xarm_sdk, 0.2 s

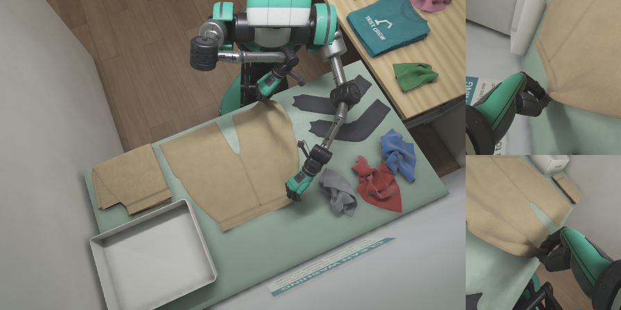R 344 -4 105, -5 5 -100, 61 -79 -7, 0, tips 16 46 121, 21 61 125, 4 59 125, -13 54 122, -28 56 109. L 754 117 64, 38 21 -90, -50 87 0, 0, tips 16 -46 121, 18 -59 125, 4 -55 124, -12 -52 122, -27 -53 109. Base. Camera 940 -112 1206, -29 -3 -96, -4 100 -2
right.set_servo_cartesian([344.2, -4.0, 104.8, -176.2, 0.4, 37.7])
right.set_gripper_position(0)
right.move_thumb(16.3, 45.8, 121.2)
right.move_index(21.1, 60.8, 125.5)
right.move_middle(4.2, 59.3, 124.7)
right.move_ring(-12.6, 54.3, 121.6)
right.move_little(-28.0, 56.3, 109.4)
left.set_servo_cartesian([754.4, 117.3, 64.3, -179.7, 25.6, -150.1])
left.set_gripper_position(0)
left.move_thumb(15.7, -46.4, 121.0)
left.move_index(18.2, -59.3, 125.4)
left.move_middle(3.8, -55.2, 124.5)
left.move_ring(-12.3, -52.2, 121.7)
left.move_little(-27.4, -53.5, 109.3)
base.move(0.0, 0.0, 0.0)

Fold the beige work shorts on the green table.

right.set_servo_cartesian([352.1, -19.2, 120.1, -174.3, 0.3, 37.7])
right.move_thumb(18.9, 69.2, 108.3)
right.move_index(20.0, 40.9, 117.4)
right.move_middle(4.4, 50.8, 121.0)
right.move_ring(-12.6, 55.0, 121.6)
right.move_little(-28.0, 56.2, 109.4)
left.set_servo_cartesian([757.0, 113.5, 68.3, -179.8, 25.7, -150.1])
left.move_thumb(19.1, -70.2, 107.9)
left.move_index(19.5, -39.8, 117.3)
left.move_middle(4.8, -48.5, 121.0)
left.move_ring(-12.3, -52.6, 121.7)
left.move_little(-27.3, -53.4, 109.3)
